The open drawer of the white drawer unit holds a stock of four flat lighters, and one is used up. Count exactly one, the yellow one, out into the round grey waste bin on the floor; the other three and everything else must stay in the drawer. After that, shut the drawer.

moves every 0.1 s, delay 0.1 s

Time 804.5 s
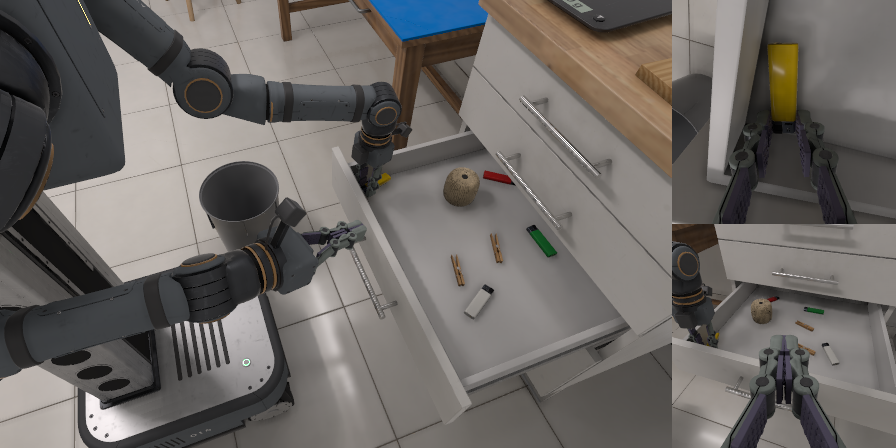C554 R504628337577531556559500419000e385598277 L516686411493600498560503420022e443607397

L502478500498500504500
L502481500498501504500
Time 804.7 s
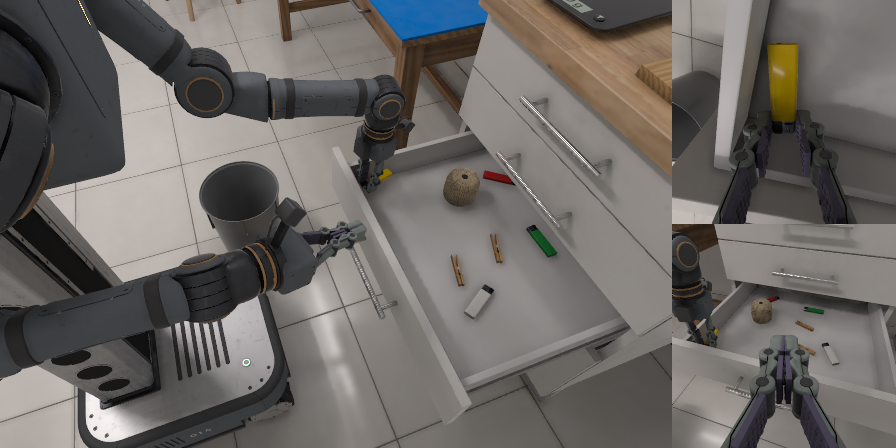C554 R504628337577531556559500419000e385598277 L516682411491600498560504420022e443607397

L501486500
L500489500499500502500
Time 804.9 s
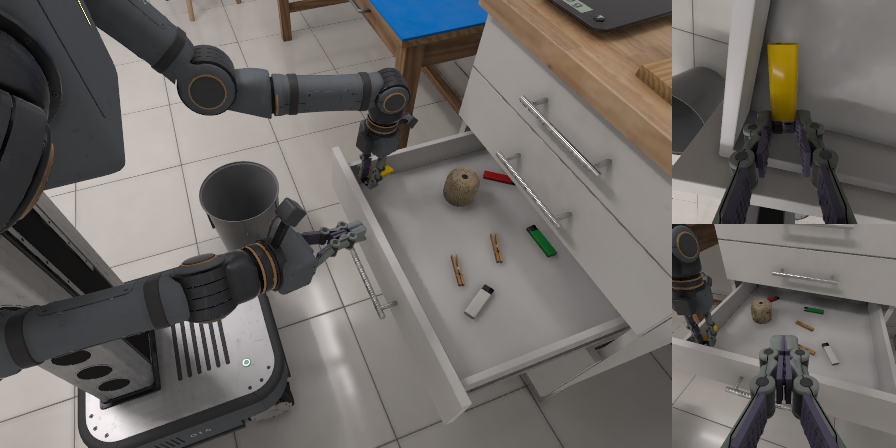C554 R504628337577531556559500419000e385598277 L516679411489599497560504420022e445606397

hold
hold
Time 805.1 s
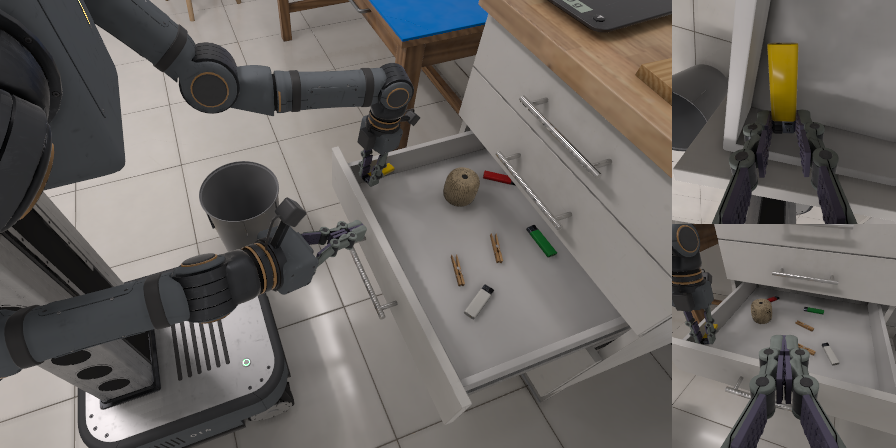C554 R504628337577531556559500419000e385598277 L517677411488599496560504420022e446605397

hold
hold
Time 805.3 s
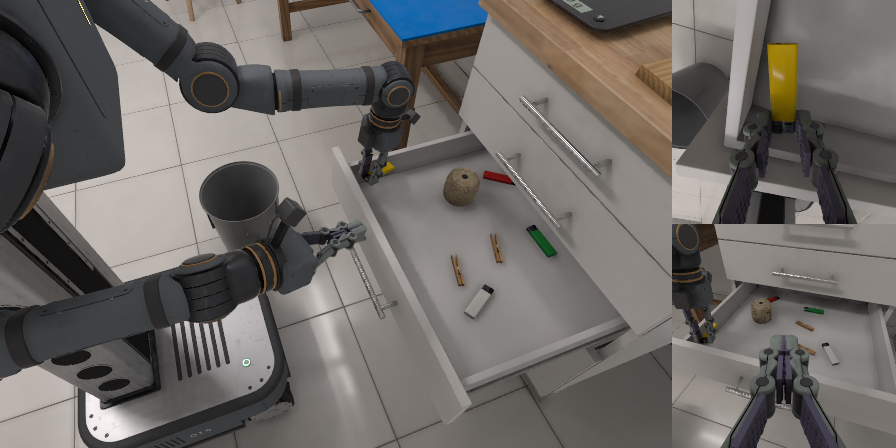C554 R504628337577531556559500419000e385598277 L517677411487599496560504420022e446605397

L499493501
L499485501499500499500
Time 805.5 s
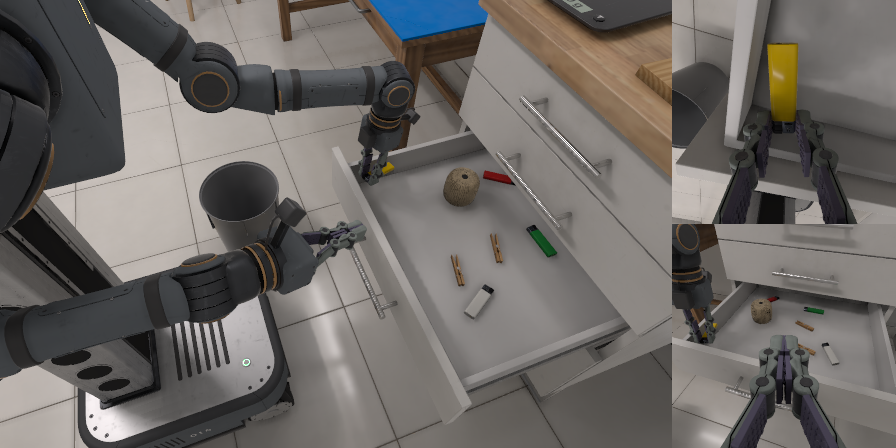C554 R504628337577531556559500419000e385598277 L517676411487599496560504420022e446605397

L499474502498500499500
L496467503497500499500
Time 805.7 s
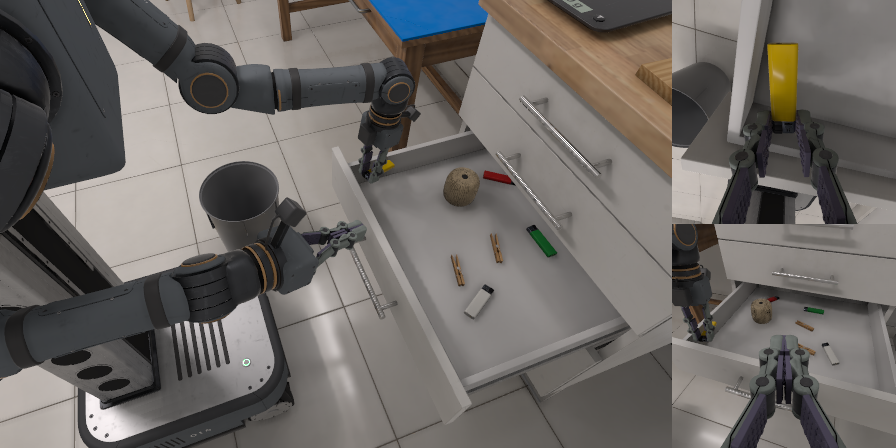C554 R504628337577531556559500419000e385598277 L517674411488599495560504420022e445605397

L489460508497500498500
L478459514496500498500
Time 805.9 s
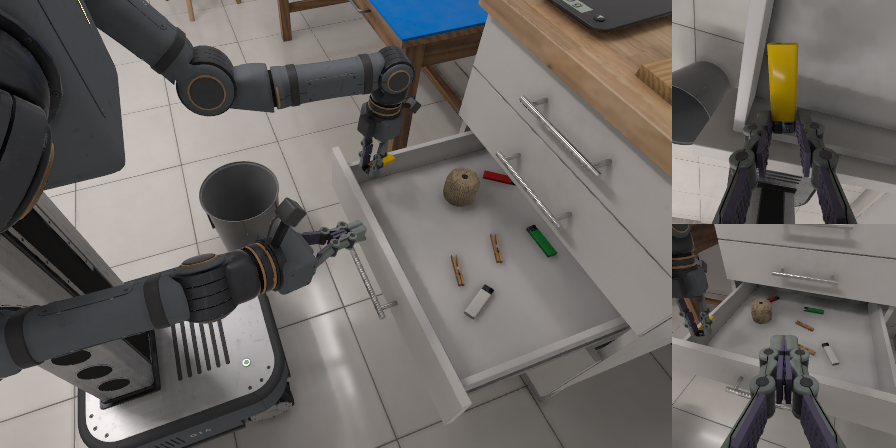C554 R504628337577531556559500419000e385598277 L516668412489599494560502420022e444606397

L463467523497500498500
L450479531498500498500
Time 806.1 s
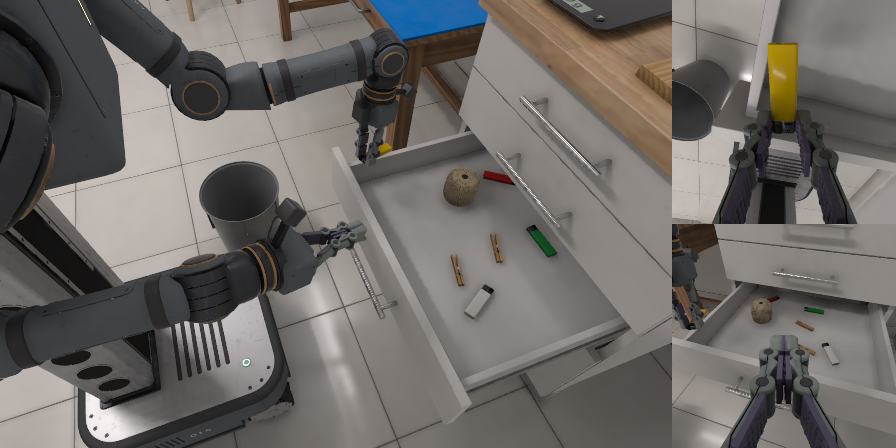C554 R504628337577531556559500419000e385598277 L513662414491599492560499420022e441608397

L441491537500500498500
L438498539502500498500
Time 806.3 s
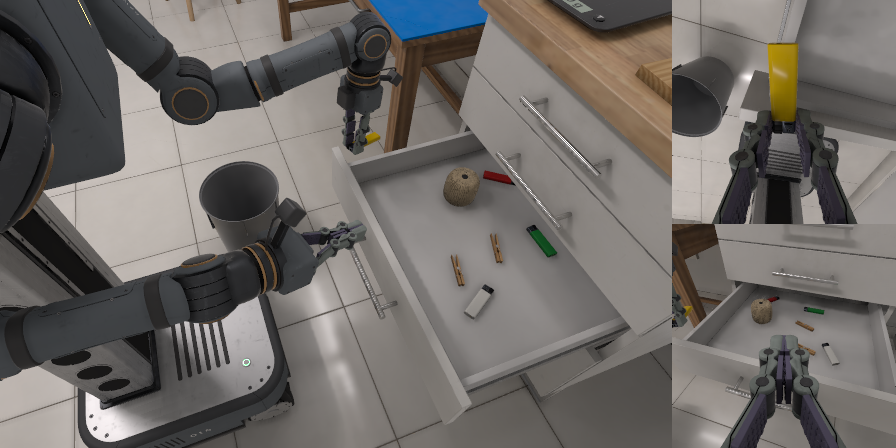C554 R504628337577531556559500419000e385598277 L505659419492599491560497420022e435612398

L437503539503500498500
L437509537504500498500
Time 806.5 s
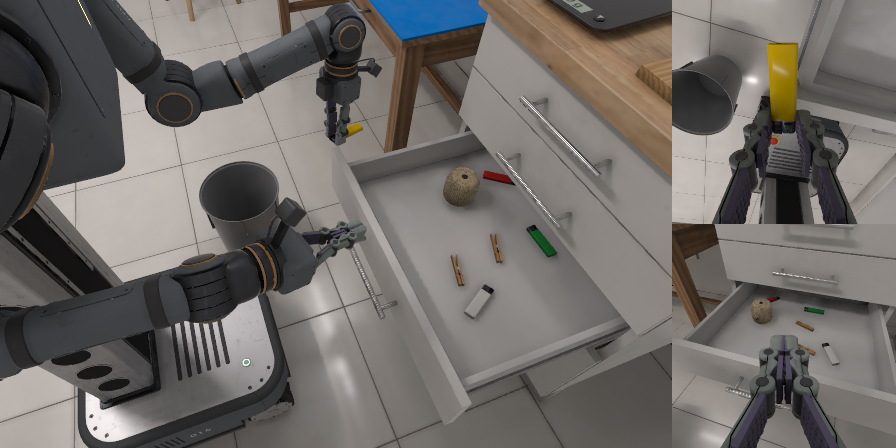C554 R504628337577531556559500419000e385598277 L495658425494599492560497420022e426616402

L437516535504500498500
L438523532504500497500
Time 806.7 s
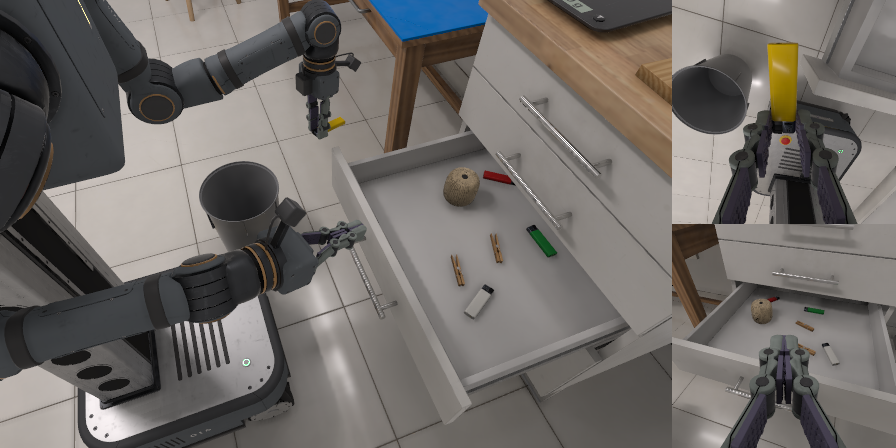C554 R504628337577531556559500419000e385598277 L485660431496600494560498420022e416619407

L439529530504500497500
L441533527504500497500
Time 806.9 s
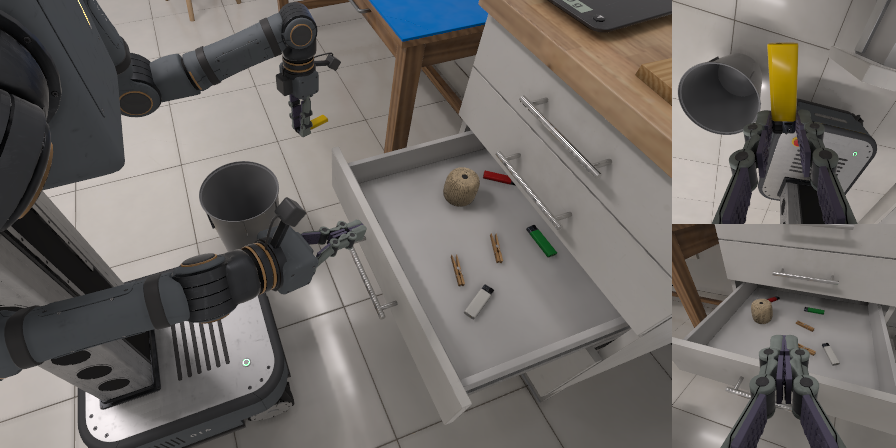C554 R504628337577531556559500419000e385598277 L475664437497600496560499420022e404620412

L442536525503500498500
L443537524
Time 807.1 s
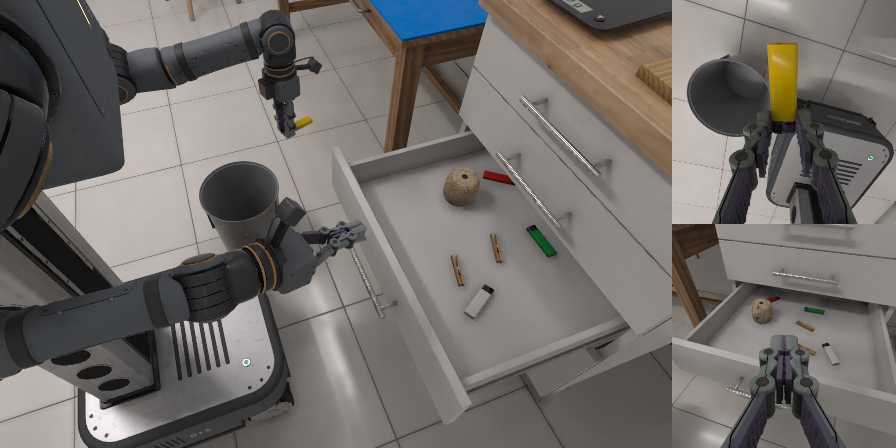C554 R504628337577531556559500419000e385598277 L465670441499600498560499420022e391618418

L443538524501500499500
L443539524
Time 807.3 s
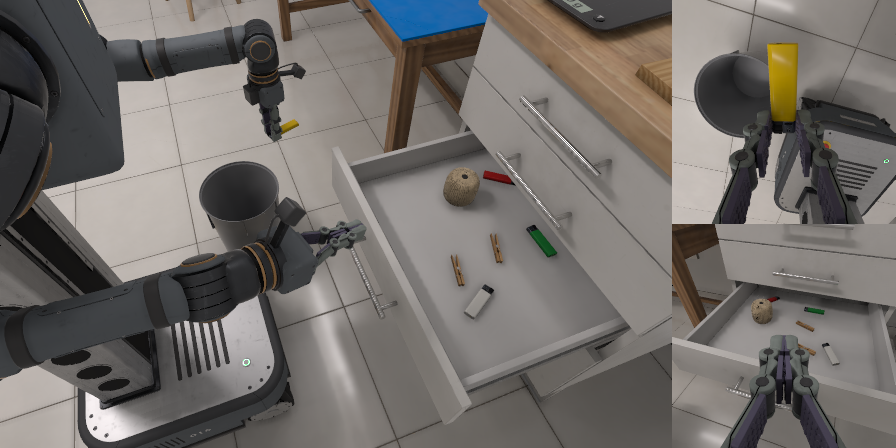C554 R504628337577531556559500419000e385598277 L456676445499600499560500420022e381614424

L445541523
L447544522
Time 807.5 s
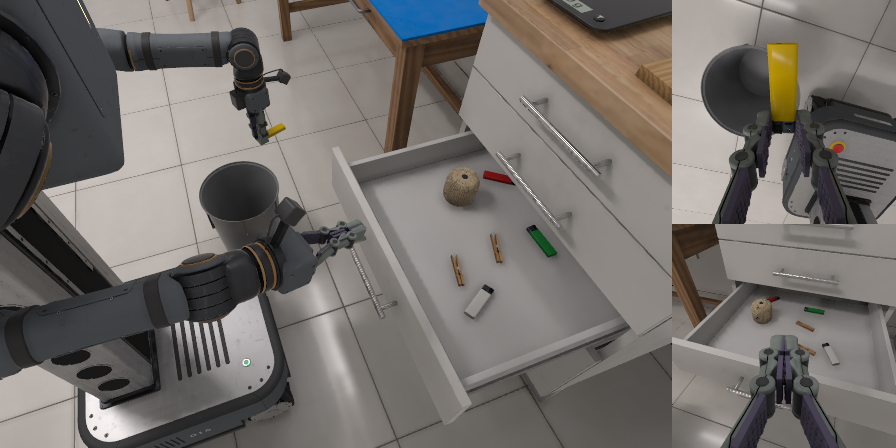C554 R504628337577531556559500419000e385598277 L447682449500600499560500420022e372609429

L453549520
L459555518
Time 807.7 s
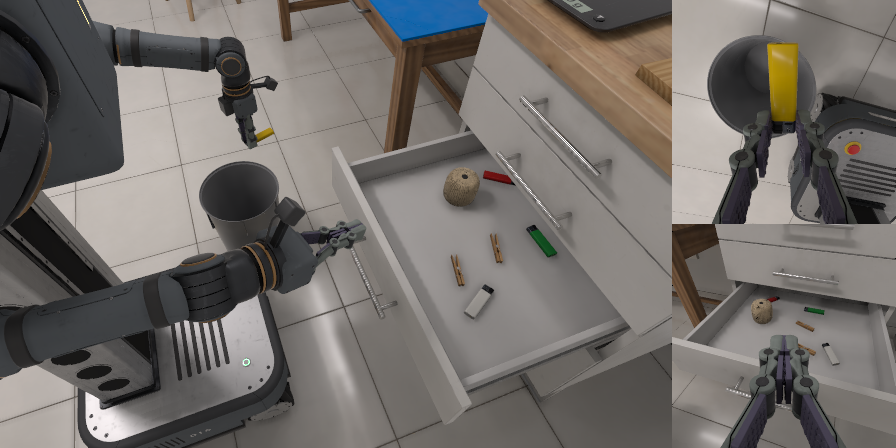C554 R504628337577531556559500419000e385598277 L439690453500600499560499420022e367605432

L468561514501500500500
L476565510
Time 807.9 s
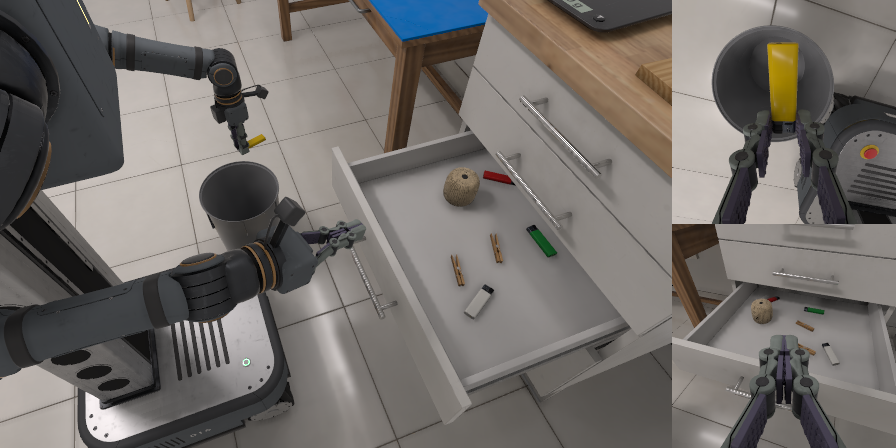C554 R504628337577531556559500419000e385598277 L432699456500600499560499420022e365604431

L485567505
L492566502
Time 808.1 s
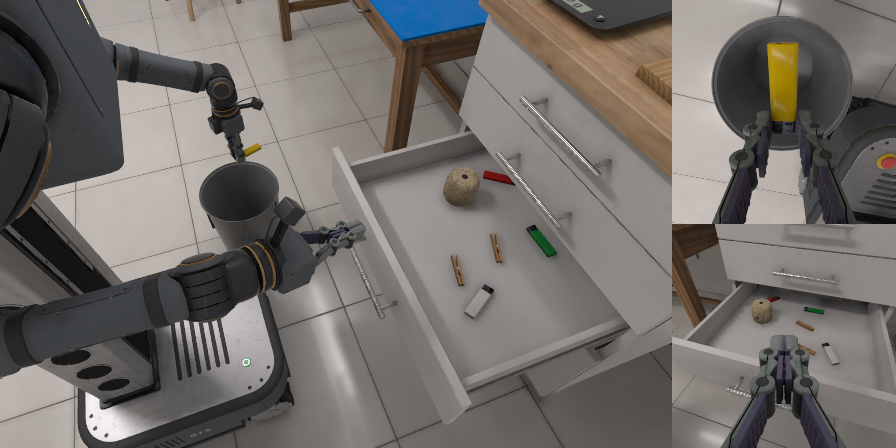C554 R504628337577531556559500419000e385598277 L428710458500600499560499420022e367607428

L497561499
L499555498
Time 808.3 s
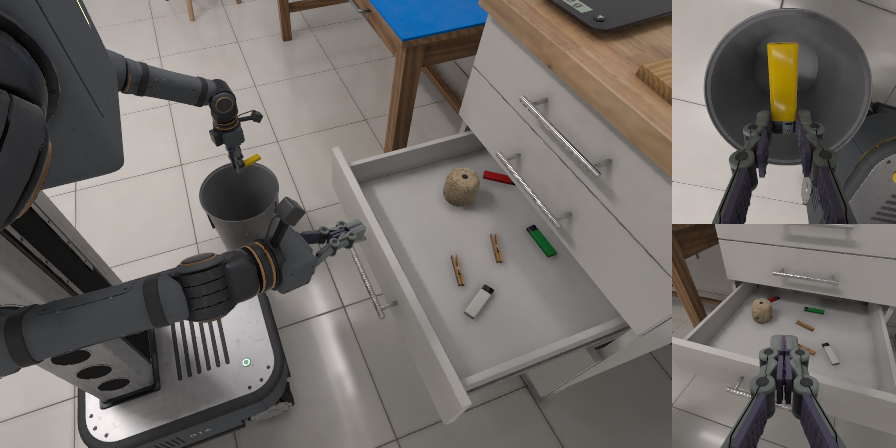C554 R504628337577531556559500419000e385598277 L427721458500600499560499420022e373611425

L501546498
L501538497
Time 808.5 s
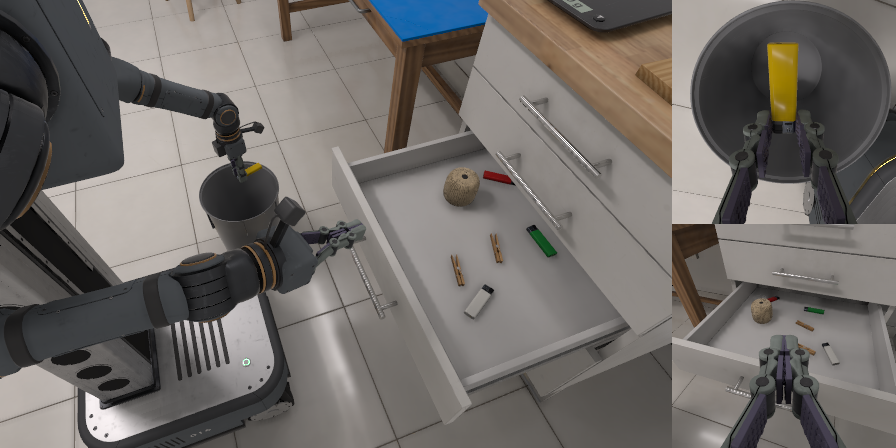C554 R504628337577531556559500419000e385598277 L426730458500600500560500420022e381615423

L502528498
L501520498
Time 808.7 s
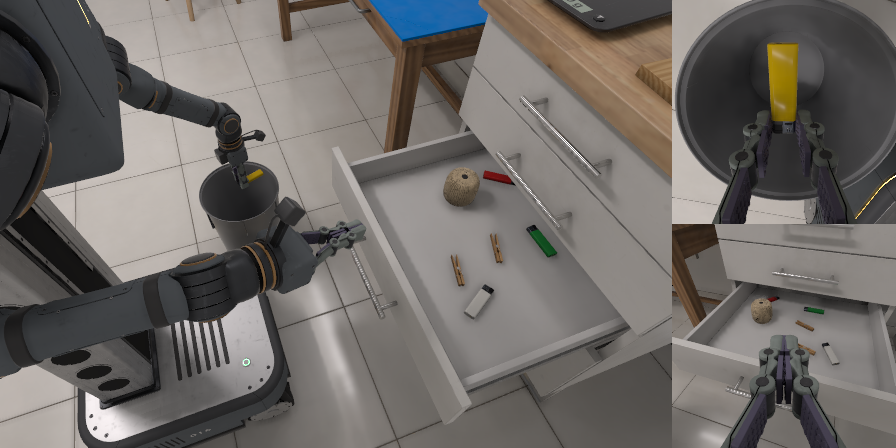C554 R504628337577531556559500419000e385598277 L426737458500600500560500420022e388617422

L501511499
hold
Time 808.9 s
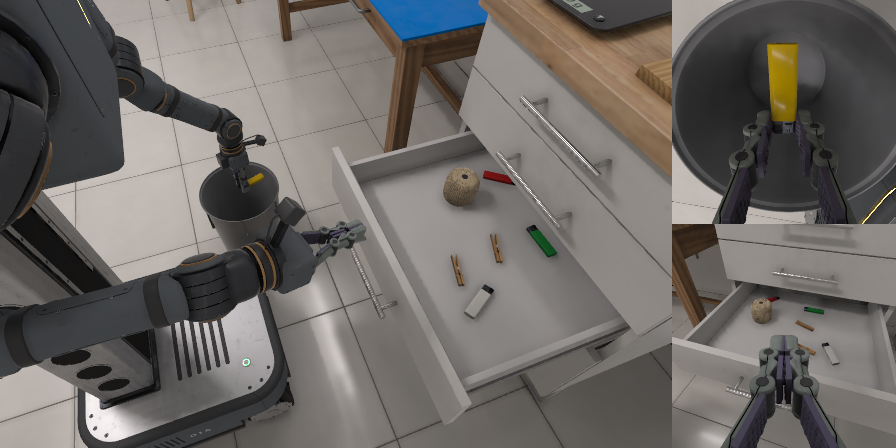C554 R504628337577531556559500419000e385598277 L427740458500600500560500420022e394617422

hold
hold
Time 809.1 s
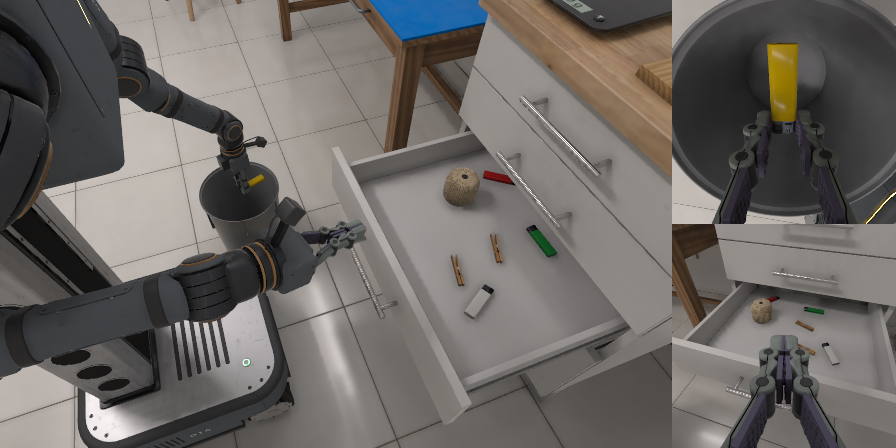C554 R504628337577531556559500419000e385598277 L427741458500600500560500420022e396617423

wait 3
L501499500
hold
hold
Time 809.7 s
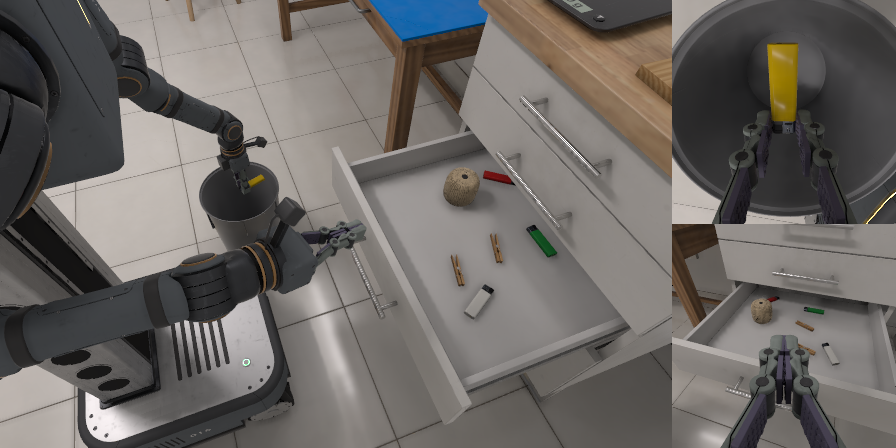C554 R504628337577531556559500419000e385598277 L427741458500600500560500420022e396617423

hold
hold
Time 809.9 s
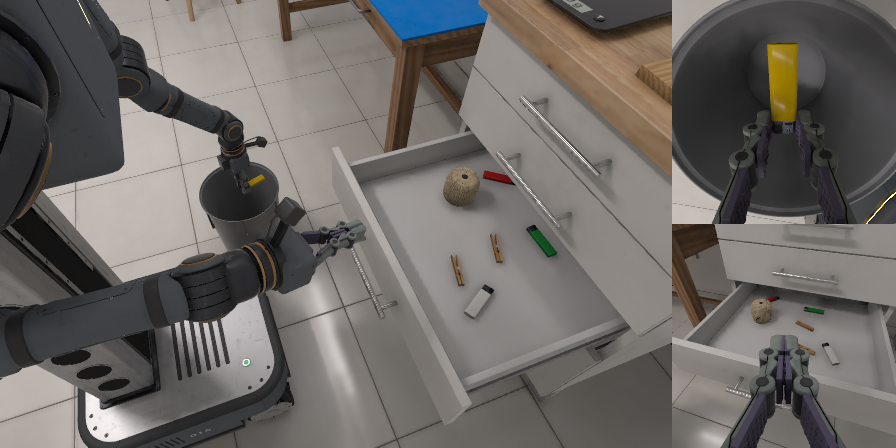C554 R504628337577531556559500419000e385598277 L427741458500600500560500420022e397617423

R500502499 L500502499e500503500
R500506499e500507500 L500506499e500507500
R500513499e500513500 L500513499e500513500
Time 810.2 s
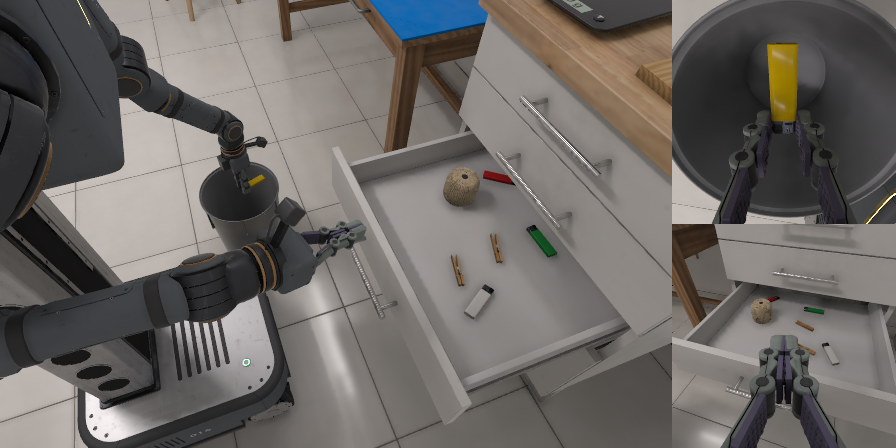C554 R504629337577531556559500419000e385598277 L427741458500600500560500420022e397617423

R499519500e499520501 L500519500e500520500
R499525500e500525501 L500525500e502525500
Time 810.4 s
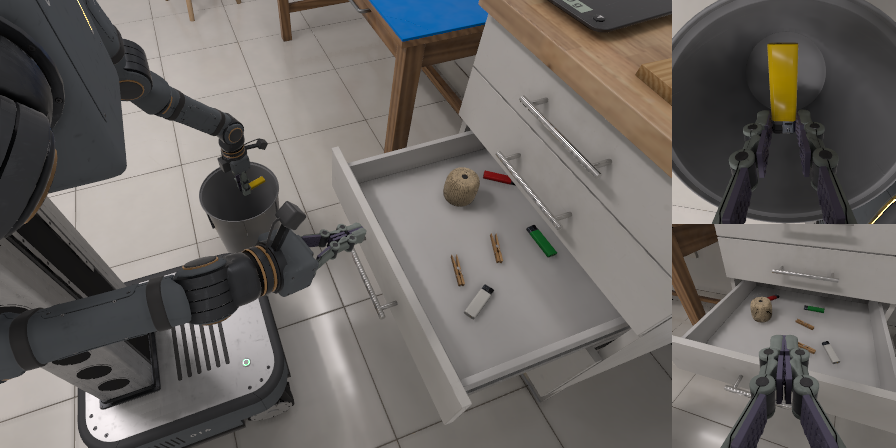C554 R504631337577531556559500419000e385600277 L427743458500600500560500420022e397619423

R499530500e500528501 L500530500e508527502
R500533499e501529500 L500532500e512527502
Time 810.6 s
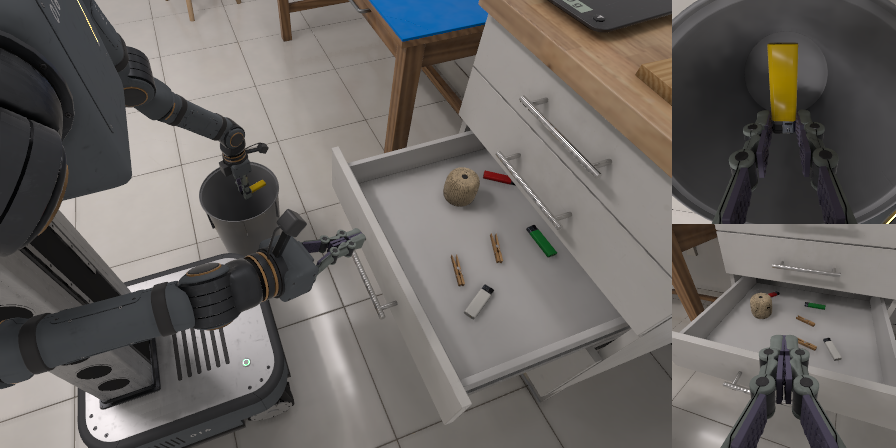C554 R504635337577531556559500419000e385604277 L427748458500600500560500420022e397623423

R500531499e501528500 L500530500e509527502
R500529499e500528500 L500528500e505527501
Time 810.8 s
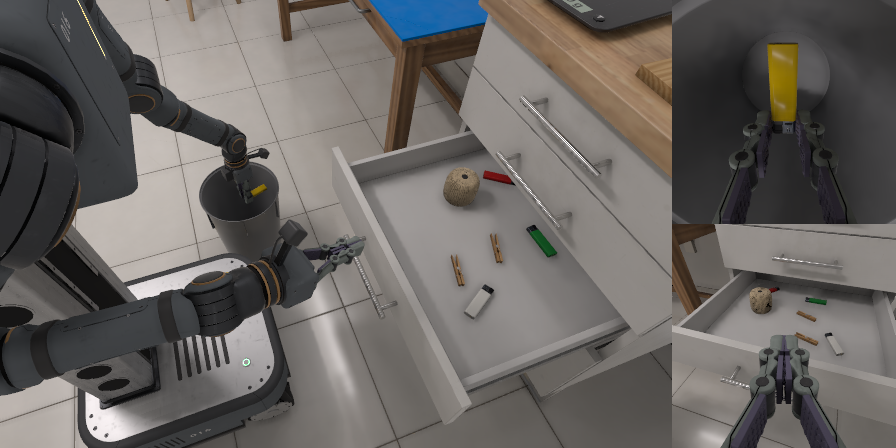C554 R504641337577531556559500419000e385608277 L427753458500600500560500420022e399627423

R499527499e500527501 L500527500e502527500
R499527500e500528501 L499528500e502527500
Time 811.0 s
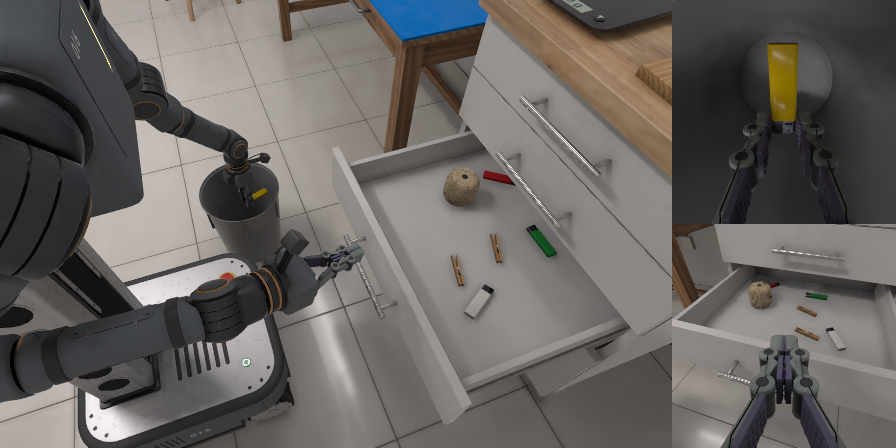C554 R504646337577531556559500419000e385613277 L427758458500600500560500420022e400631423

R500526500e500528501 L500526500e498528500
R500527500e500528500 L500527500e500528500
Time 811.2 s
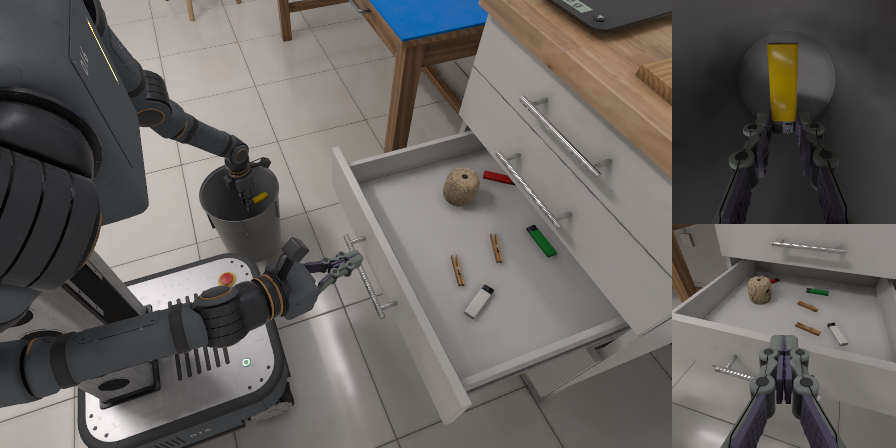C554 R504650337577531556559500419000e385617277 L427763458500600500560500420022e401636423

R500527499e500528500 L500527500e501528500
R499527499e500527500 L499527500e500528500
